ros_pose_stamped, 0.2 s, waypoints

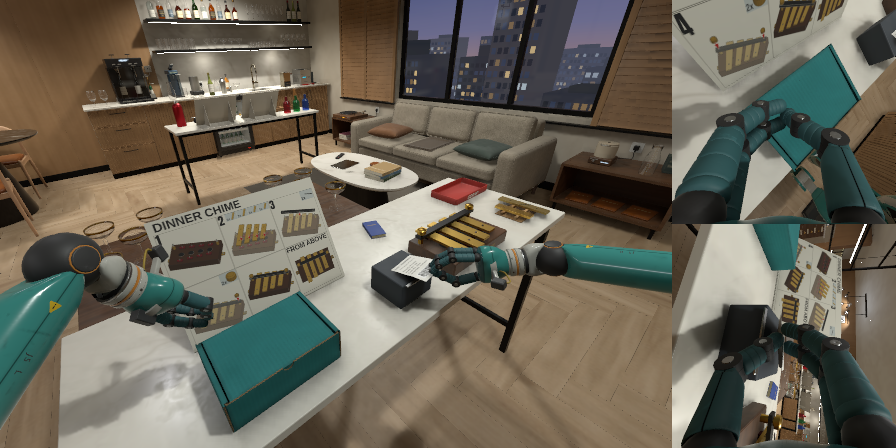R 526 -352 918, 68 70 -24, 17 18 97, 0, tips 0 -9 145, 12 5 147, -12 5 147. L 631 138 968, 22 -50 -84, -56 -77 32, 0, tips 0 4 145, 12 -6 146, -12 -4 147. Base. Camera 163 134 1366, 75 -45 -49, -53 -85 -4
right_pose: {position: {x: 0.5264, y: -0.3516, z: 0.9178}, orientation: {x: 0.296, y: 0.731, z: 0.570, w: 0.232}}
right_gripper: {position: 0.0000}
right_thumb: {thumb_x: 0.0000, thumb_y: -0.0086, thumb_z: 0.1455}
right_index: {index_x: 0.0115, index_y: 0.0051, index_z: 0.1470}
right_middle: {middle_x: -0.0115, middle_y: 0.0052, middle_z: 0.1467}
left_pose: {position: {x: 0.6307, y: 0.1377, z: 0.9682}, orientation: {x: 0.923, y: -0.258, z: 0.179, w: 0.222}}
left_gripper: {position: 0.0000}
left_thumb: {thumb_x: 0.0000, thumb_y: 0.0044, thumb_z: 0.1452}
left_index: {index_x: 0.0115, index_y: -0.0056, index_z: 0.1460}
left_middle: {middle_x: -0.0115, middle_y: -0.0044, middle_z: 0.1465}
base: {forward: 0.0000, left: 0.0000, turn_left: 0.000}

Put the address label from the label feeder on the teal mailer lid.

right_pose: {position: {x: 0.5211, y: -0.3510, z: 0.9528}, orientation: {x: 0.296, y: 0.731, z: 0.570, w: 0.231}}
right_thumb: {thumb_x: 0.0000, thumb_y: -0.0025, thumb_z: 0.1430}
right_index: {index_x: 0.0115, index_y: 0.0003, index_z: 0.1452}
right_middle: {middle_x: -0.0115, middle_y: 0.0014, middle_z: 0.1446}
left_pose: {position: {x: 0.6308, y: 0.1376, z: 0.9678}, orientation: {x: 0.923, y: -0.258, z: 0.178, w: 0.222}}
left_thumb: {thumb_x: 0.0000, thumb_y: 0.0016, thumb_z: 0.1443}
left_index: {index_x: 0.0115, index_y: -0.0046, index_z: 0.1455}
left_middle: {middle_x: -0.0115, middle_y: -0.0015, middle_z: 0.1455}
base: {forward: 0.0001, left: 0.0000, turn_left: 0.000}
